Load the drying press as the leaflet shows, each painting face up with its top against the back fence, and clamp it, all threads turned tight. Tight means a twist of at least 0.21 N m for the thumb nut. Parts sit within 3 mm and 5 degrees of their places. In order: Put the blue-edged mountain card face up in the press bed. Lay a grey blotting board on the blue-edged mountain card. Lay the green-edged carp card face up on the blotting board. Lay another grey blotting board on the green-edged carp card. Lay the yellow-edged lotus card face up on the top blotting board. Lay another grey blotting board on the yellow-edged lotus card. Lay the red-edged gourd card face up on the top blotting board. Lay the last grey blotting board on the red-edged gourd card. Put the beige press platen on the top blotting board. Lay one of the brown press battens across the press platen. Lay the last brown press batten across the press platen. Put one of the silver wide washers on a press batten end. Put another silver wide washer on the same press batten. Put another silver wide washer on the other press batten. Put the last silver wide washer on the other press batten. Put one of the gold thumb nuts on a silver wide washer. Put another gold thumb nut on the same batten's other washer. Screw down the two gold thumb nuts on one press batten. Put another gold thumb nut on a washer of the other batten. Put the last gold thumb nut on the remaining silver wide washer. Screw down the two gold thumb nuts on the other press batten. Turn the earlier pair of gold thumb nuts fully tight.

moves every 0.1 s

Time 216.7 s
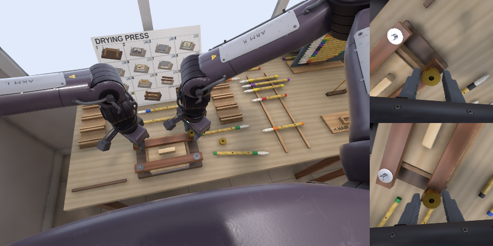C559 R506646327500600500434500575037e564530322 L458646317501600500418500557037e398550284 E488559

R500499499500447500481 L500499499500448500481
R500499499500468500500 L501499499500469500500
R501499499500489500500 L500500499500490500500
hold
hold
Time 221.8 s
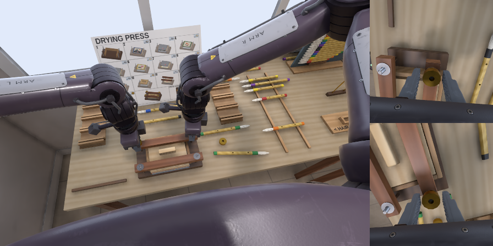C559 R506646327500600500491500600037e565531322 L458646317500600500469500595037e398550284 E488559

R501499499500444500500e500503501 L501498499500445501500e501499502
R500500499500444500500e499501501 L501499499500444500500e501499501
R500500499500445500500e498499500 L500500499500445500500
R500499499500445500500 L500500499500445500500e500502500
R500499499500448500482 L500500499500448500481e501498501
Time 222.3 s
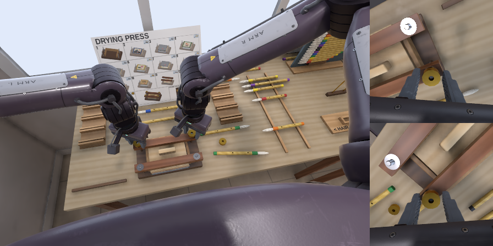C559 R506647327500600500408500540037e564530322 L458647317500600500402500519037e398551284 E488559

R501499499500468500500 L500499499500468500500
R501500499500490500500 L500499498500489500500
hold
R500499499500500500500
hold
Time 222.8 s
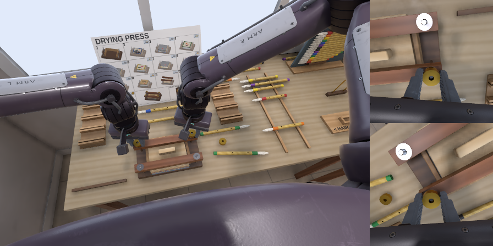C559 R506647327500600500403500522029e562528321 L458646317500600500400500500027e398551284 E488559

hold
hold
R500499499500524500500 L500500500500524500500
R500500499500548500500 L500500500500548500500e504489503
R500500499500555500500 L500500499500555500500
R500500499500555500500 L500500499500556500500
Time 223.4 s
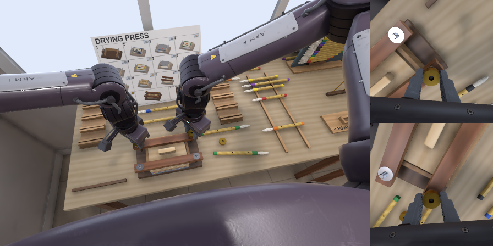C559 R506646327500600500438500579029e565532322 L458646317500600500423500563027e399547285 E488559

R500500499500556500500 L500500499500556500500e506487504
R500500499500556500500 L501500499500556500500
R500500499500555501500 L501500499500555500500
R500500499500555501500 L501500499500555500500
R500500499500556500500 L501500499500556500500e506487503
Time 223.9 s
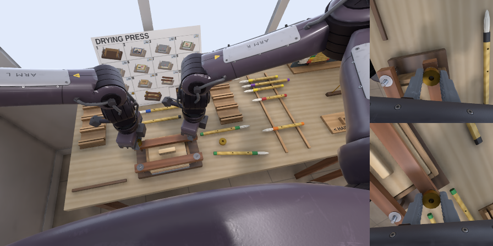C559 R507647327500600500539500592029e571541322 L458646317500600500518500598027e401541287 E488559

R500500499500556500500e503511500 L501500498500556500500
R500500499500556500500 L501500498500556500500
R500500499500556500500 L501500498500556500500e508487503
R500500500500555500500 L501500498500555500500
R500500500500556500500 L500500498500556500500
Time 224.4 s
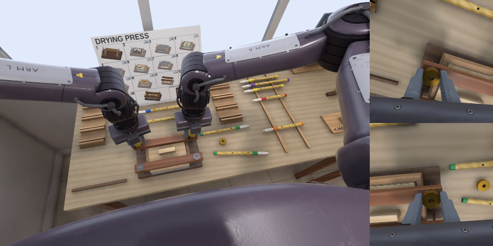C559 R506647327500600499600500510029e573547322 L458646317500600500595500531027e405533288 E488559

R500500500501556500500 L500500498500556500500e506494502
R500500500501556500500 L500500498500556500500e503498501
R500500500500555500500e499500500 L500500498500555500500e501502501
R500500500500555500500e497497501 L500500498500555500500e501501501
R500500500500556499500e499502500 L499500498500556500500e502501501
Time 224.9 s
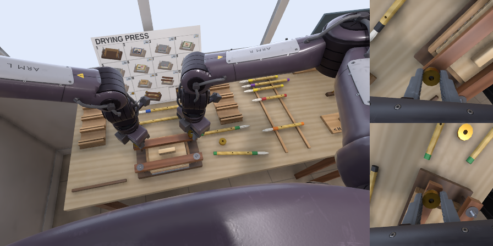C559 R506647327500600500556500417029e575551322 L458647317500600500573500431027e407531289 E488559

R500500499500556500500e498499501 L499500498500556500500e499503500
R501500499500556500500 L499500498500555500500e499502500
R501500499500552499510e499502500 L499500498500552500510e498505500
R501500499500532499508 L499500498500532501500
L499500498500511501500
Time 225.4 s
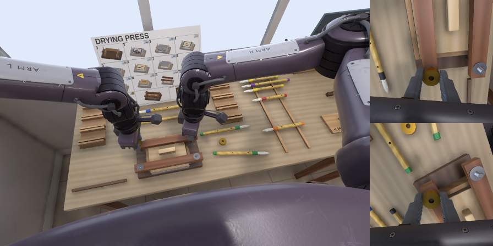C559 R506647327500600500478500403035e575551322 L459647317500600500499500400027e407532288 E488559

R500500499500501500500
R500499499 L499500499500499500500
hold
R500499499500496500500 L500499499500496500500
R500499499500476500500e497494501 L500499499500476500500
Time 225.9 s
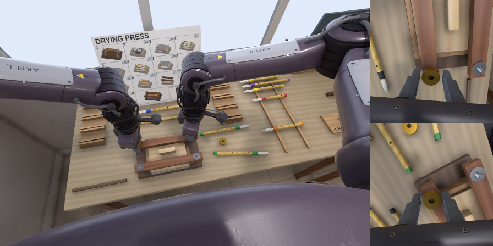C559 R506647327500600500485500401037e575551322 L458647317500600500507500400037e406532288 E488559

R500499499500455500500 L500499499500455500500
R499500499500446500500e495488503 L500500499500446500500
R499500498500445500500 L500500499500445500500
R500499499500444500500 L500499499501444500500
R501499499500444500500e494487501 L500499499501444501500
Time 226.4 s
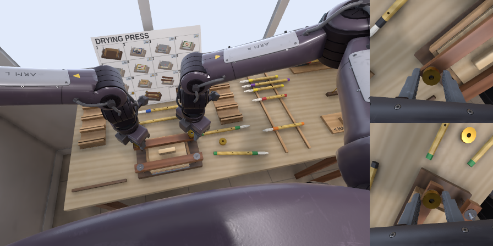C559 R506647327500600499577499437037e572545322 L458647316500600500589500455037e402540287 E488559

R501499499500445501500 L500500499500445500500
R500499499500445501500 L500500499500445500500
R500499499501444500500e491487501 L500499499500444500500
R500499499501444500500 L500499499500444500500
R500499499500444500500 L500500499500444500500
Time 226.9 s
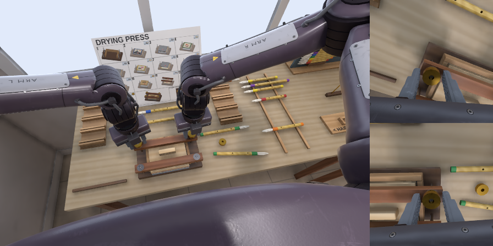C559 R506648327500600500593500538037e569539323 L458648317500600500582500557037e399548285 E488559

R500500499499445500500e490486499 L500500499500445500500
R500499499500445500500 L500499499500445500500e499509499
R501499499500444500500 L500499499500445500500e501498501
R500499499500444500500e497498500 L501499499500445500500e503498501
R500500499500445501500 L501500499500444500500
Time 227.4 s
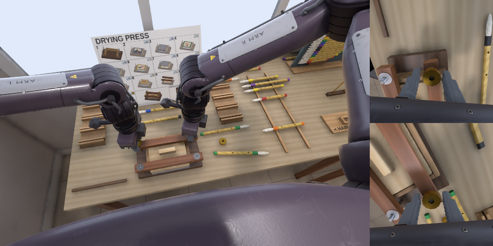C559 R506647327500600500511500599037e565531322 L458646317500600500490500600037e398550285 E488559

R501500499500445500500e500501500 L501500499500444500500e502500500
R500499500500444500500e501504501 L500499499500444500500
R500500499500444500500e500502501 L500499499500445500500e501500501
R500499499500445500500 L500500499500445500500e501498501
R500499499500445500500 L500499499500444500500
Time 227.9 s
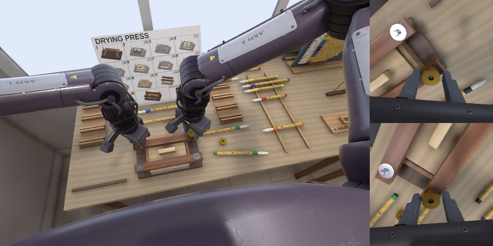C559 R506647327500600500418500558037e564530322 L458647317500600500408500539037e398550284 E488559

R501499499500448500481 L500499499500448500481
R501499499500468500500 L500500499500468500500
R500499499500489500500
L501499499500499500500
hold
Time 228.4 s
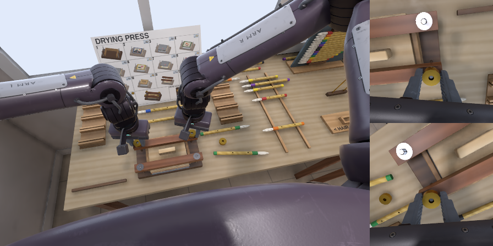C559 R506647327500600500402500521029e561527321 L458647317500600500400500501028e397553284 E488559

hold
hold
hold
R500500499500524500500 L500499499500523500500e502494502
R500500499500547500500 L500499499500547500500
R500500499500554500500 L500499499500554500500e503488503
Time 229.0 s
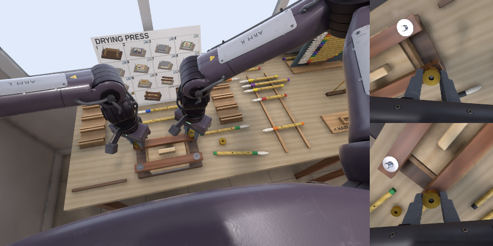C559 R506647327500600500422500563029e563529322 L458647317500600500411500545027e398551284 E488559

R500500499500555500500 L500499499500555500500
R500500499500555500500 L500499499500555500500
R500500499500555500500e507513502 L500499499500555500500e506488503
R500500499500555500500 L500499499500555500500
R500500499500555500500 L500500499500555500500
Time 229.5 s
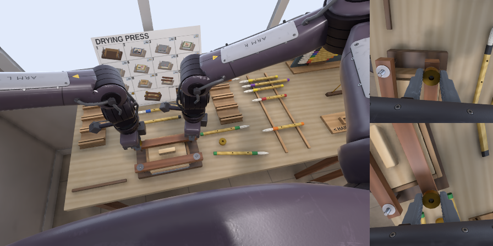C559 R506647327500600500516500599029e568538323 L458647317500600500495500600027e400545286 E488559

R500500499501555500500 L500500498500555500500e507487504
R500500499501555500500 L500500498500555500500
R500500499500555500500 L500500498500555500500
R500500499500555500500e504511500 L500500498500555500500e508487503
R500500500500555500500 L500500498500554500500
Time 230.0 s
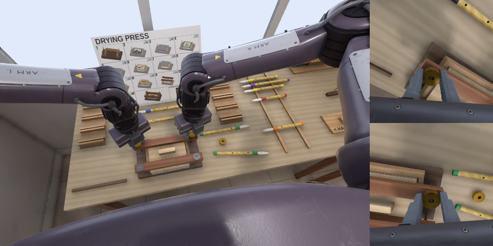C559 R506647327500600499594500534029e572544322 L458647317500600500585500553027e403537288 E488559

R500500500500555500500 L500500498500555500500
R500500500501554500500 L500500498500555500500e509486503
R500500500501555500500 L500500498500555500500
R500500500500555500500 L500500498500555500500e502498501
R500500500500555500500e499502500 L500500498500555500500e498504500
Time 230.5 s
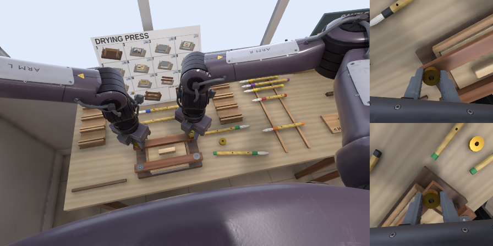C559 R506647327499600499576500435029e575551322 L458647317500600500588500453027e407531289 E488559

R500500500500555499500e497497501 L500500498500555500500e501501501
R500500499500555499500 L500500498500555500500e501501501
R500500499500555500500e498499501 L500500498500555500500e500499500
R500500499500551500500 L500500499500551500500e498504500
R500500499500531500500 L500500499500531500500
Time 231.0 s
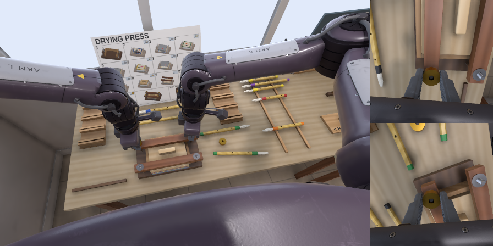C559 R506647327500600500488500401028e574551322 L458647317500600500510500400027e407532289 E488559

R500500499500511500500 L500500499500510500500
L500500499500502500500
hold
R500498499500498500521 L499498499500499500522
R500488499500492500500e498485502 L494489499500492500500
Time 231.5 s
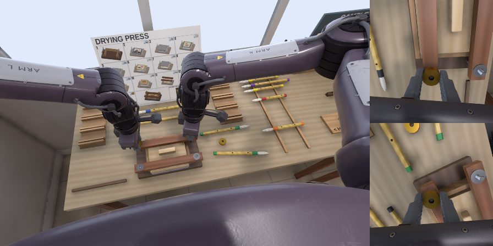C559 R506647327500600500485499401028e575552322 L458647317500600500506500400027e406532288 E488559

R500478498501484500500e498472501 L486481499500483500500
R498477497501470500500e496475500 L474482499501470500500
R497487494500458500500e495485500 L466495498500458500500
R497493495500452500500e494488500 L461502501500451500500
R498494497500449500500 L460504502500449500500
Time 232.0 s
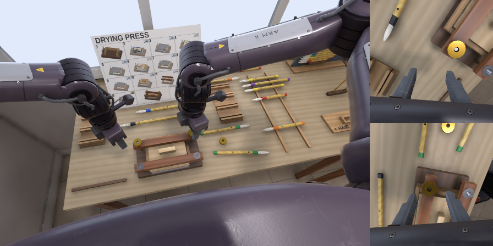C559 R505638325500600500554500416049e573539322 L442642317500600500572500430049e394532279 E488559

R499495496500448500500 L460505500500449500500
R499494495500448500500 L461504500500449501500
R498494494500448500500e492486500 L460504500500448501500
R498494495500448500500e493488500 L460504500500448500500
R498494496500449500500e495493500 L460504500500449500500
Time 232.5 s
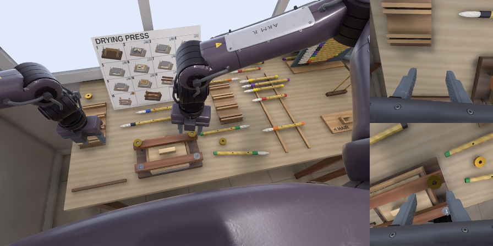C559 R504635323500600500600500501049e571533322 L419645318500600500597500523049e382539266 E488559

R499495496500451500500 L461504500500449500500
R500496496500459500500 L461504500500449501500
R500496497500471500500 L461504500500449501500
R500497498500484500500 L461503500500448500500e494507488
R501499499500494500500 L461503500500449500500e495505490
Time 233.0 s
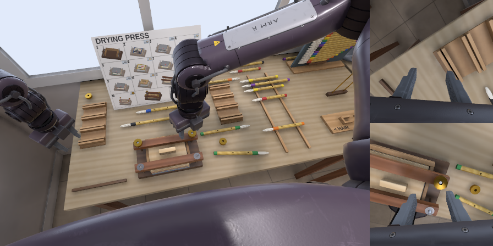C559 R504634322501600500584500555049e569530321 L397648318501600499534500594049e376544256 E488559

L461503501500449501500e497506494
L461504501500448501500e498506496
L462504500500448500500
L462503500500449500500
L461503500500449501500
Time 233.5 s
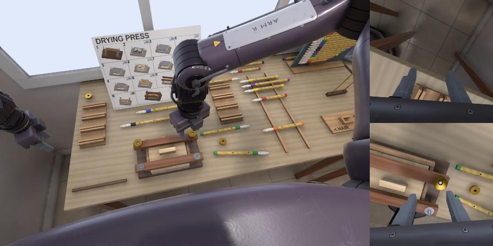C559 R504634322501600500584500555049e569530321 L374650318501600500439501579049e375548251 E488559

L461504500500449501500
L461504500500449500500
L461503500500449500500e505507510
L462503500500449501500
L462502501500450501500
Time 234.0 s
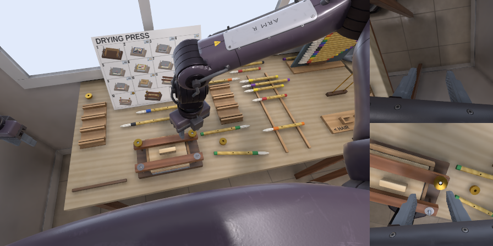C559 R504634322501600500584500555049e569530321 L352653319501600500400501492049e376552254 E488559

L467503500500455501500
L473502499500463501500
L484501499500477500500
L494499499501490500500
hold
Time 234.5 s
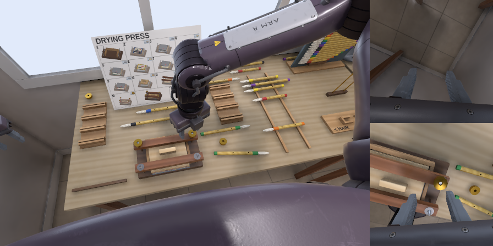C559 R504634322501600500584500555049e570530321 L341654319501600500415501447049e380557261 E488559

L501498498500499501500
hold
hold
L501499499500501500500
hold
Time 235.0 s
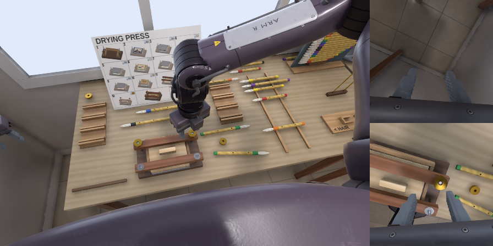C559 R504634322501600500584500555049e569530321 L341654319500600500415500447049e380557261 E488559

hold
R502500498
hold
hold
hold
B501500496
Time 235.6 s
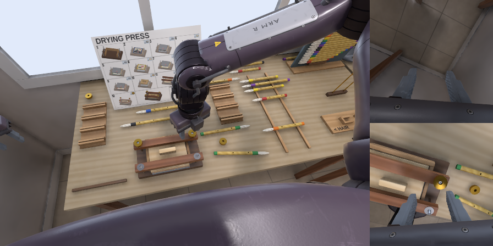C559 R504634322501600500584500555049e570530321 L341654319500600500415500447049e380557261 E488559

B504500484
B509501468
B513502453
L503499501 B516502442
B517501435
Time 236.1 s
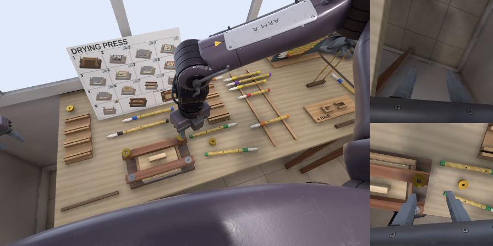C559 R504634322501600500584500555049e570530321 L341654319500600500415500447049e380557262 E488559

R502499499 B517501434
B516502438
B514502446
B511501458
B507501473
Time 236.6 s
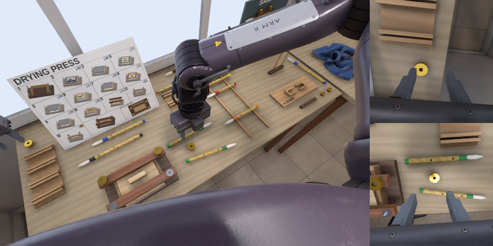C559 R504634322500600500584500555049e570530320 L341654319500600500415500447049e379557260 E488559

hold
hold
hold
hold
hold
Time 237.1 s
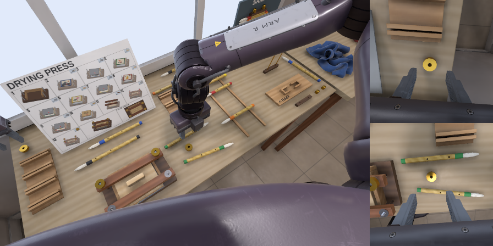C559 R504634322501600500584500555049e570530321 L341654319500600500415500447049e380557261 E488559

hold
hold
hold
hold
hold
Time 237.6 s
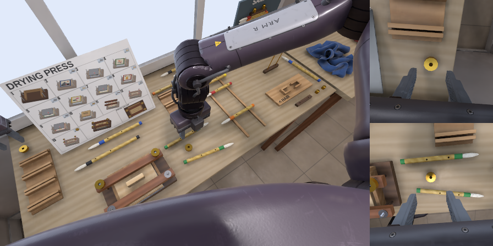C559 R504634322501600500584500555049e570530321 L341654319500600500415500447049e380557261 E488559

R501509499 L502506499
R501521499 L502514499
R501535499 L503523498
R501546499 L503527498
R501550499 L503521498
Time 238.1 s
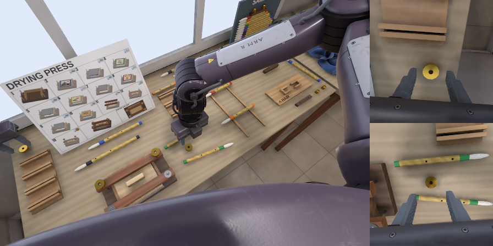C559 R504649322501600499584500555049e566539323 L341664319500600500415500447049e383563264 E488559

R501547498501499501500 L502511498
R501537498 L502503498
R502526499e499524500 L503499498
R501514499e502519499
R501505499500501501460e500508499 L502498498500500500460
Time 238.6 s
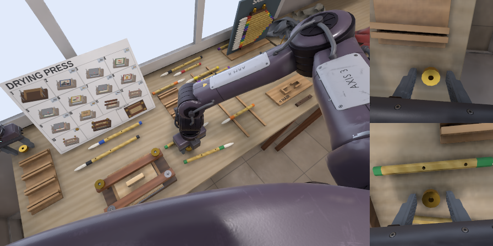C559 R504667321500600500583500556049e564553324 L341667319500600500415500447049e384565266 E488559

R501500500500500501460 L503498498500500500460e503501505
R501500499500500500460 L502499497500500501460
R501499499
hold
R501499499500500500466 L503498499500500500462
